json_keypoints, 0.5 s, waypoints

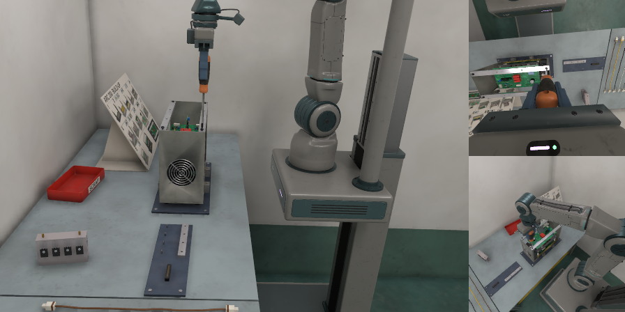R 411 111 411, 0 0 -100, 0 100 0, 31. Base. Camera 388 1250 639, -6 -92 -38, -100 4 6
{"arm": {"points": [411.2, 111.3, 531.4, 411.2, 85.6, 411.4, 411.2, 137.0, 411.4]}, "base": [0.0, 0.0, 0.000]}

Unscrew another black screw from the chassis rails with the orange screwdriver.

{"arm": {"points": [411.3, 111.6, 536.5, 399.0, 94.8, 416.5, 423.8, 128.3, 416.5]}}
